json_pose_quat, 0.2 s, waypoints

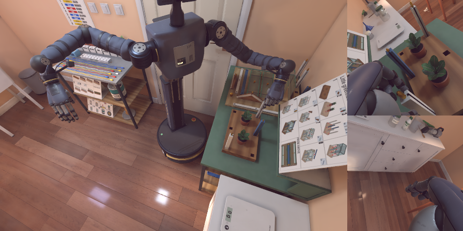R 160 -620 358, 0 0 -100, 100 0 0, 96, tips 15 -12 123, 21 106 124, 4 106 125, -13 107 122, -28 104 102. L 473 329 160, -4 -11 -99, -63 78 -6, 18, tips 15 -24 125, 15 -70 126, 7 -44 70, -10 -42 62, -22 -40 55. Base. Camera 835 -378 913, -58 22 -79, 44 89 -8
{"right": {"position": [0.160, -0.620, 0.358], "rotation": [0.001, -0.706, -0.708, 0.001], "gripper": 0.096, "thumb": [0.015, -0.012, 0.123], "index": [0.021, 0.106, 0.124], "middle": [0.004, 0.106, 0.125], "ring": [-0.013, 0.107, 0.122], "little": [-0.028, 0.104, 0.102]}, "left": {"position": [0.473, 0.329, 0.160], "rotation": [0.036, 0.332, -0.941, 0.047], "gripper": 0.018, "thumb": [0.015, -0.024, 0.125], "index": [0.015, -0.070, 0.126], "middle": [0.007, -0.044, 0.070], "ring": [-0.010, -0.042, 0.062], "little": [-0.022, -0.040, 0.055]}, "base": [0.000, 0.000, 0.000]}

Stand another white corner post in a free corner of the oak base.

{"right": {"rotation": [0.000, -0.707, -0.707, 0.000]}, "left": {"position": [0.474, 0.330, 0.160], "gripper": 0.019, "thumb": [0.015, -0.023, 0.125], "index": [0.015, -0.071, 0.126], "middle": [0.007, -0.044, 0.073], "ring": [-0.010, -0.040, 0.065], "little": [-0.021, -0.038, 0.058]}}
